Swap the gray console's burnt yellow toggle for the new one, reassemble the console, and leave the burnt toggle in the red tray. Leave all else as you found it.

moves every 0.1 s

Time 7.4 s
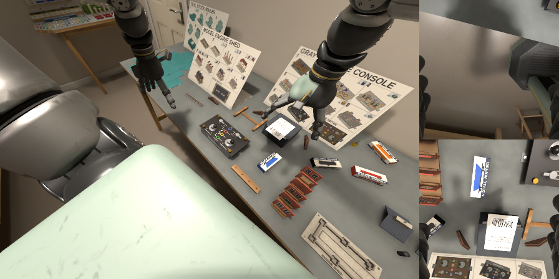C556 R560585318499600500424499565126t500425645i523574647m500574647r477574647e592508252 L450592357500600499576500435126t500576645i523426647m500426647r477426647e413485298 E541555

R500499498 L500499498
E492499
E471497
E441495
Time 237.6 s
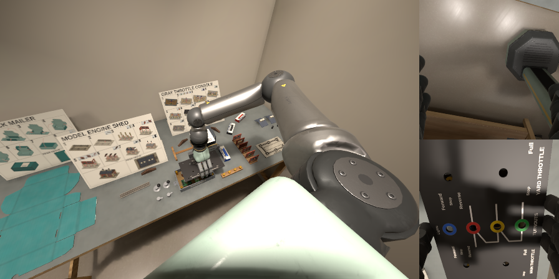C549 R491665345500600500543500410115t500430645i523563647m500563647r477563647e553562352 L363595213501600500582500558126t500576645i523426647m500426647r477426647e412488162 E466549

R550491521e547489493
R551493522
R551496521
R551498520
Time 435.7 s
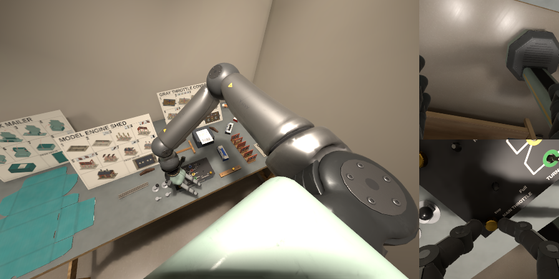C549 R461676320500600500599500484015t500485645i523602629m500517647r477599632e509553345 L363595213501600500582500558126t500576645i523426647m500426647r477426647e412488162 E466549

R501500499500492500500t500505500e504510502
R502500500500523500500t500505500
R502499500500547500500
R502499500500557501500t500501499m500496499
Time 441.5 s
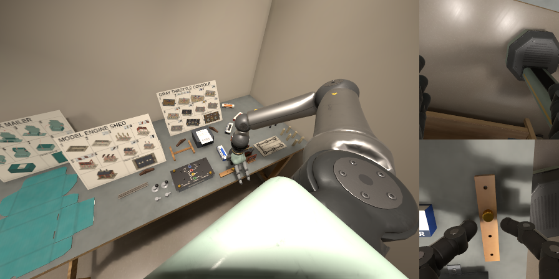C549 R532677348500600500543500410025t500478645i523602629m500520647r477600631e592562339 L363595213501600499582500558126t500576645i523426647m500426647r477426647e411488162 E466549

hold
hold
R500505499t500501500m500498499r500503498
R499511499t500502500m500496499
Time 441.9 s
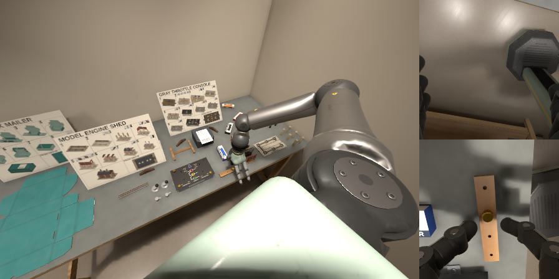C549 R532677349500600500543500410025t500478645i523602629m500520647r477600631e591563340 L363595213501600500582500558126t500576645i523426647m500426647r477426647e411488162 E466549

R500513499t500505498i500497503m500491497r500500499
R500511499t500500501i500501500m500499500r500501499
R501506499t500503499i500499501m500496499r500500501
Rt500500501i500501499m500504502r500502499
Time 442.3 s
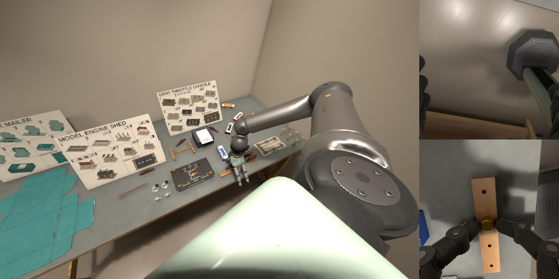C549 R532682348500600499543499410017t500480645i523602630m500515646r477602629e590565341 L363595213501600500582500558126t500576645i523426647m500426647r477426647e411488162 E466549

Rm500503501
Rm500501501
Rt500504500m500495500
Rt500505500m500495500
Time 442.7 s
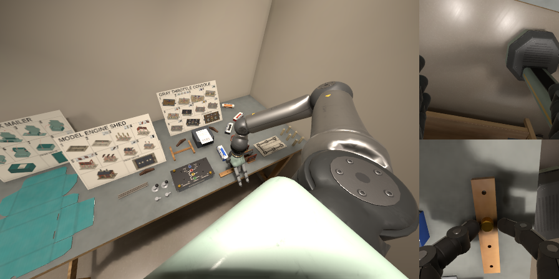C549 R532682348500600500543500410017t500481645i523601631m500516647r477603629e589565341 L363595213501600500582500558126t500576645i523426647m500426647r477426647e411488162 E466549

Rt500505500m500495500
Rt500505500m500495500
Rt500501499m500498499
Rt500504498i500501499m500494497r500499501
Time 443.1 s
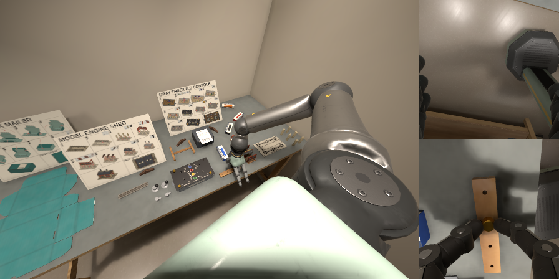C549 R532682348500600500543500410011t500484645i523601631m500513647r477603629e590565341 L363595213501600500582500558126t500576645i523426647m500426647r477426647e411488162 E466549

Rt500507497i500498502m500489495r500496504
Rt500509496i500494505m500487494r500493506
Rt500508497i500492506m500488495r500493506
Rt500508497i500492506r500494505
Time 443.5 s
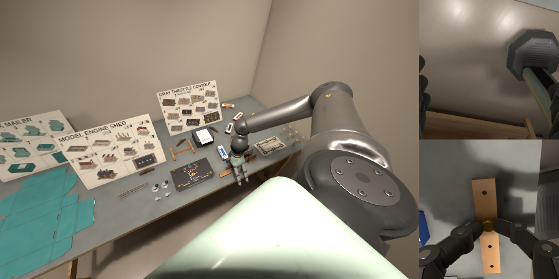C549 R532682348500600500543500410009t500485644i523596635m500511646r477597634e590565341 L363595213501600500582500558126t500576645i523426647m500426647r477426647e411488162 E466549

Ri500494504r500493505
Ri500494504r500494504
R500497499
R499485499500499500500i500494503r500495503
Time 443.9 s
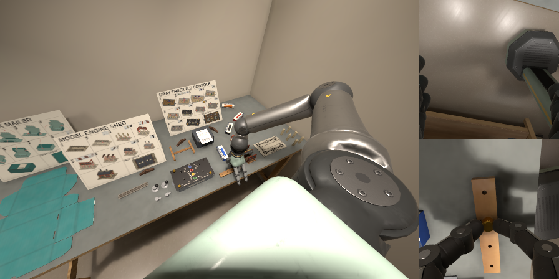C549 R532682348500600500543500410009t500485645i523589640m500511646r477590639e590565341 L363595213501600500582500558126t500576645i523426647m500426647r477426647e411488162 E466549

R497472500500496500500r500494503
R487467503500484500500
R477469506500471500500i500495502r500495503
R469480509500462500500i500494503r500495503e473490515
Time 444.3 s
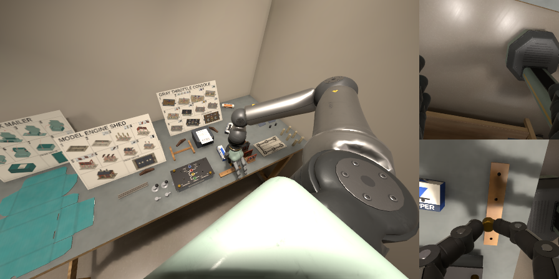C549 R527669350500600500563500423009t500485645i523583642m500511646r477584642e589560341 L363595213501600500582500558126t500576645i523426647m500426647r477426647e411488162 E466549

R464492510499456499500e463492519
R463498511499454499500e458493519
R463500510500454500500e461494516
R464499510500454500500e462495513
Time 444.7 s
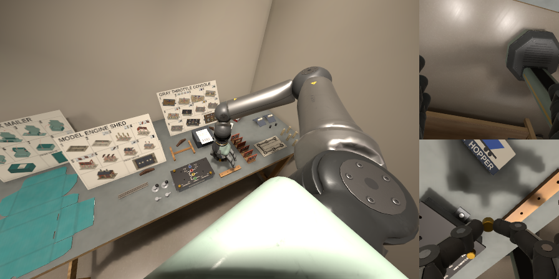C549 R513668354501600500596499472009t500485645i523578645m500511646r477580645e573557348 L363595213501600499582500558126t500576645i523426647m500426647r477426647e411488162 E466549

R464499509500453500500e461495511
R464500510500454500500e461495509
R465502510500455500500e461496507
R472508508500464500500e467502504
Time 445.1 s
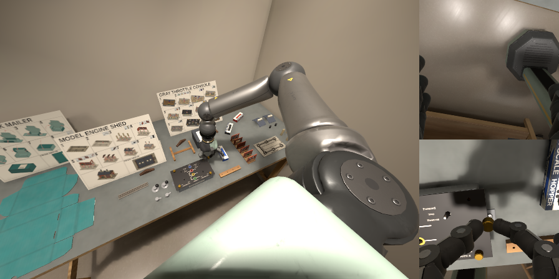C549 R497668359500600500591500540009t500485645i523578645m500511646r477580645e555556352 L363595213501600500582500558126t500576645i523426647m500426647r477426647e411488162 E466549

R482512505500476500500e480512502 Le501502502
R492507502500488500500e492514501
R499501500e498505500
hold
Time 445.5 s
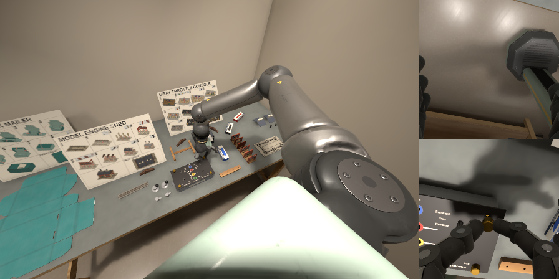C549 R490671360501600500574500567009t500485645i523578645m500511646r477580645e550559352 L363595213501600500582500558126t500576645i523426647m500426647r477426647e412488162 E466549

hold
R500502499
R499505499500500501500
R500505499
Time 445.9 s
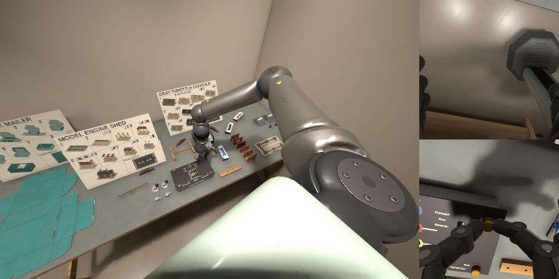C549 R490672360500600500575500567009t500485645i523578645m500511646r477580645e550559353 L363595213501600500582500558126t500576645i523426647m500426647r477426647e412488162 E466549

R501504500
hold
hold
R501499499
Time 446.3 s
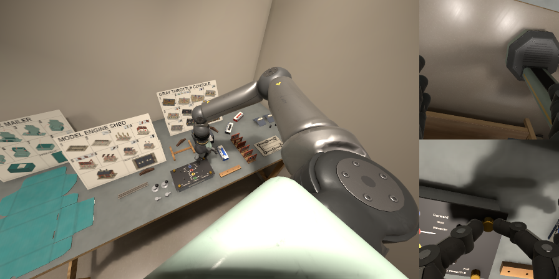C549 R490674360499600500575500567009t500485645i523578645m500511646r477580645e550560353 L363594213501600500582500558126t500576645i523426647m500426647r477426647e412488162 E466549

hold
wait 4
R501501499
R501502499
R501502499
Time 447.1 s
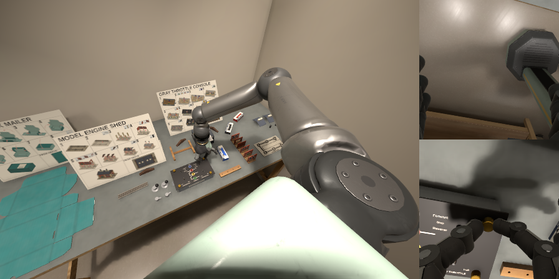C549 R490674360499600500575500567009t500485644i523578645m500511646r477580645e550560353 L363594213501600500582500558126t500576645i523426647m500426647r477426647e412488162 E466549

R501501500
hold
hold
R500501499
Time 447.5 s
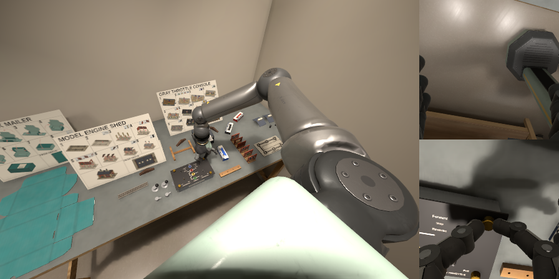C549 R490674360499600500575500567008t500486644i523578645m500511646r477580645e550560353 L363595213501600500582500558126t500576645i523426647m500426647r477426647e412488162 E466549

R499501498500504500500
R499501498500525500500
R499500498500546500500
R499500498500557501500
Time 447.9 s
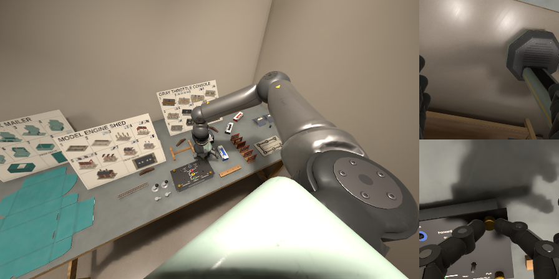C549 R489674360500600500597500526008t500487644i523578645m500513646r477580645e550563353 L363594213501600500582500558126t500576645i523426647m500426647r477426647e412488162 E466549

R499501498501559501500e502509499
R499501498501559501500
R499500497500558501500
R499500498500558501500
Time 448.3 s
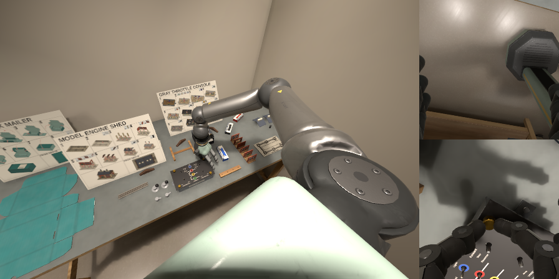C549 R489675360500600500581501442008t500487644i523578645m500512646r477580645e553567352 L363595213501600500582500558126t500576645i523426647m500426647r477426647e411488162 E466549

R499501498500554500500t500504499m500489496
R499500497500535500500t500501500m500496499
R498499497500509500500t500499500m500501500
R498500497500479500500
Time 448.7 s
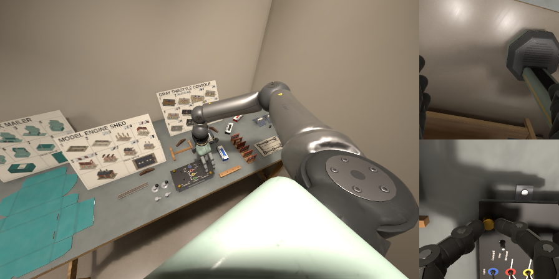C549 R489675360500600500552500415010t500486644i523578645m500513647r477579645e553570351 L363595213501600500582500558126t500576645i523426647m500426647r477426647e411488162 E466549

R499500498499455500500m500501500e494490502
R501499499499445500500t500499500m500501500
R502499500500443500500m500502500
R502499500500443500500t500499500
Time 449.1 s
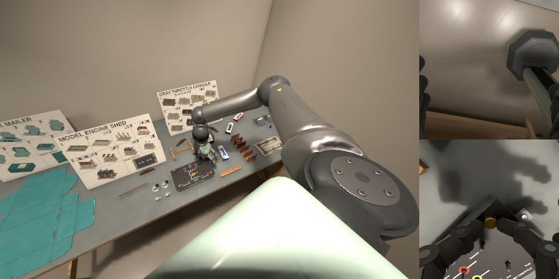C549 R489675360500600500599500485013t500485644i523578645m500516647r477579645e552566352 L363595213501600500582500558126t500576645i523426647m500426647r477426647e412488162 E466549

R502499500500443499500t500500501i500524484m500499500r500523484
R501499500500443499500t500503501
R500499500499447500500i500521486m500499500r500520486
R501499500499467500500t500504500e494493501
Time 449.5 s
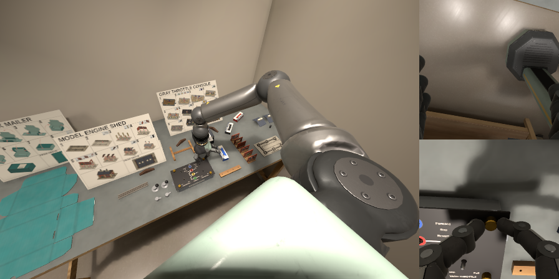C549 R489675360500600500580500560012t500487645i523602630m500516647r477601630e550562353 L363595213501600500582500558126t500576645i523426647m500426647r477426647e412488162 E466549

R501499500500492500500t500505500
R501499499500522500500t500503499i500499500m500494498
R501499499501546501500t500506497i500497503m500489496r500497503
R502500499501556501500t500507496i500494505m500484494r500493506
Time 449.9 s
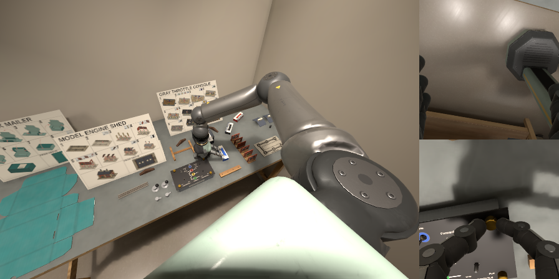C549 R489675360500600500597500523009t500488645i523601630m500515647r477602630e551563352 L363595213501600500582500558126t500576645i523426647m500426647r477426647e412488162 E466549

R501500498500558501500t500508496i500494505m500486494r500492506e503510499
R500500498500558501500i500493506m500486495r500493506
R500500497500557500500i500493505m500487495r500494505
R500500497500556500500r500493504
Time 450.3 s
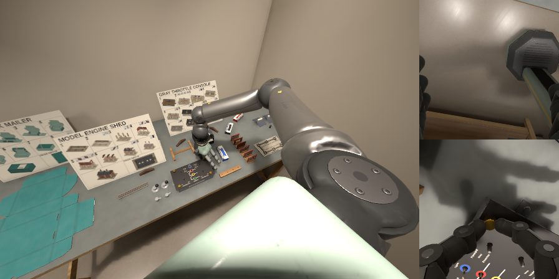C549 R489675360500600500586500449008t500488645i523593637m500513646r477595636e552568352 L363595213501600500582500558126t500576645i523426647m500426647r477426647e411488162 E466549

R499500497500553501500t500507497m500490496r500495503
R499500497500533501500t500503499i500502499m500497499r500502498
R500500498500508500500t500500499i500502499m500501500r500504497e495498501
R501500498500477499500t500499500i500502499m500502500
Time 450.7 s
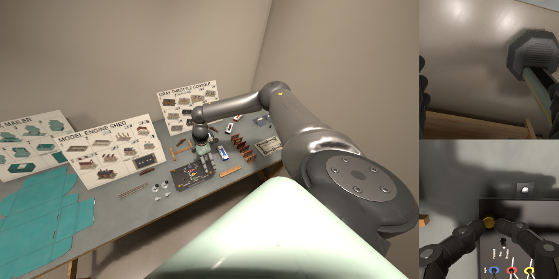C549 R489675360499600500551500414009t500486645i523592638m500513646r477588641e553570352 L363595213501600500582500558126t500576645i523426647m500426647r477426647e411488162 E466549

R502500499500452499500i500501499m500502500
R502499500499443500500t500499500m500502500
R502499500499442500500t500498500m500503500
R501499500500441500500t500497500
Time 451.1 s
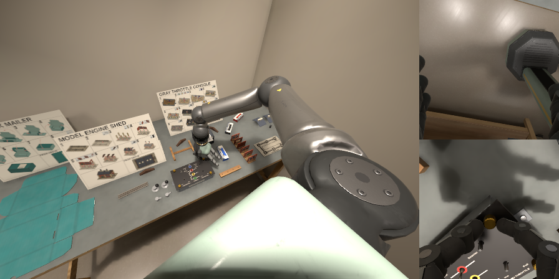C549 R489675360500600500599500488014t500485645i523589640m500516646r477588641e552566352 L363595213501600500582500558126t500576645i523426647m500426647r477426647e412488162 E466549

R501499500500442500500t500502500i500513490m500499500r500515488
R501499500500442499500t500505500m500496500e492486501
R501499500500446499500t500505500
R501499500500467500500t500505500m500495500
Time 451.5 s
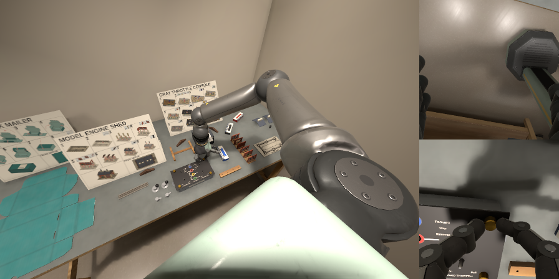C549 R489675360500600500577500563011t500487645i523600631m500515647r477598633e549561353 L363595213501600500582500558126t500576645i523426647m500426647r477426647e411488162 E466549

R501499499500492500500t500502499m500496499r500505496
R501499499500523501500t500505497i500499500m500491496r500502498
R501500499500547501500t500508496i500496504m500486494r500498502
R501500498500557501500i500493506r500494505
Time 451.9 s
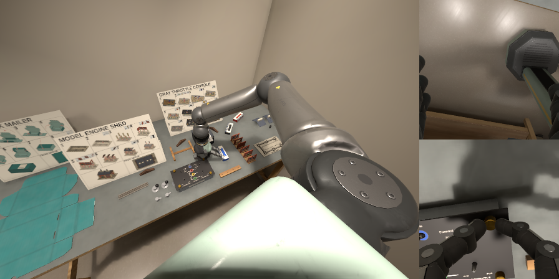C549 R489675360500600500593500536009t500488645i523598633m500514646r477598633e551563352 L363595213501600500582500558126t500576645i523426647m500426647r477426647e411488162 E466549

R500500498500559500500t500508497i500493505r500493505
R500500498500558500500i500494504r500493505e502508499
R500500498501558501500i500495504
R500500498501559501500i500494504r500494504
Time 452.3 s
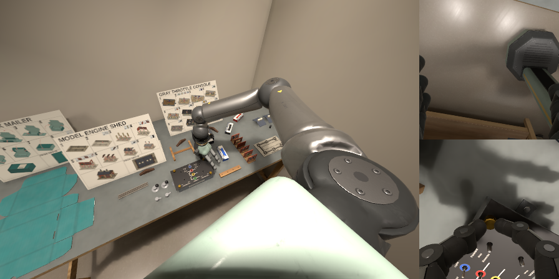C549 R489675360500600500586501450008t500488645i523591638m500513646r477591639e553567352 L363595213501600500582500558126t500576645i523426647m500426647r477426647e411488162 E466549

R500500497500554500500t500506498i500495503m500491497r500496502
R500500498500533500500t500502499i500499500m500497499r500499500
R500501498500507500500t500500499i500504497m500501501r500503498
R501501498500477500500t500499500i500505497m500503501
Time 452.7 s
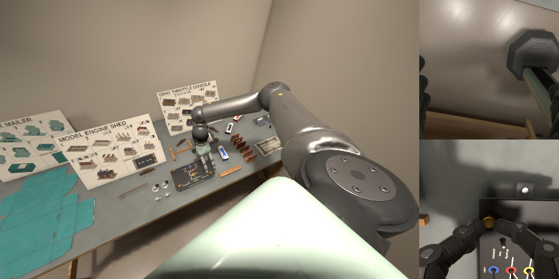C549 R489675360500600500555500417009t500487645i523589639m500513646r477589639e553570352 L363595213501600500582500558126t500576645i523426647m500426647r477426647e412488162 E466549

R501501499499453500500e494490502
R502500500499442499500t500499500m500502500
R502499500500441499500t500498500m500503500
R502499500500442500500
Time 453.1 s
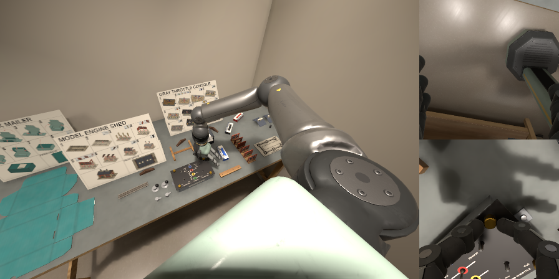C549 R489675360500600500599500487013t500485645i523592638m500516647r477591639e551566352 L363595213501600500582500558126t500576645i523426647m500426647r477426647e412488162 E466549

R501499500500441500500t500502500i500511491m500498500r500512491
R501499500500442500500t500505500m500495500
R501498500500445499500
R501499500500467500500t500501500m500499500
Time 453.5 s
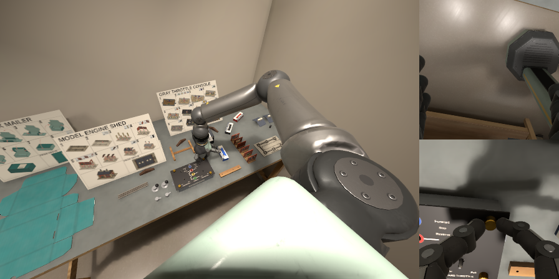C549 R489675360500600500581500559011t500487645i523601631m500515647r477600632e550562353 L363595213501600500582500558126t500576645i523426647m500426647r477426647e412488162 E466549

R501499500500492500500t500503498i500501500m500494497r500502498
R501500499500523500500t500506497i500495504m500489495r500499501e498502500
R501500499500547501500t500508496i500494505m500486494r500495504
R500499498500557501500i500491507r500493506
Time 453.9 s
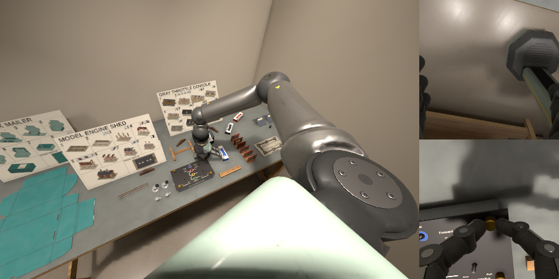C549 R489675360500600500593500536009t500488645i523597634m500514646r477599633e550563352 L363595213501600500582500558126t500576645i523426647m500426647r477426647e411488162 E466549

R500499498500559501500t500508497i500494504r500492506
R500500498500559501500i500497502r500494505
R500500497500558500500i500499500r500494504e501509499
R500500497500558500500
